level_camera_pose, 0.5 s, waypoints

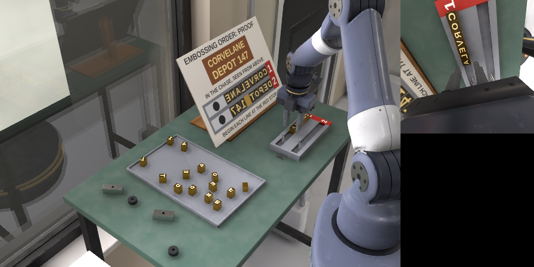R 281 824 1148, 0 100 1, 80 0 -60, 32. Base. Camera 874, -1 60 80, 100 2 0
R570706537500600501580500440032 B500500500

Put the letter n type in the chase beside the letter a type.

R543703507499600501600501493032
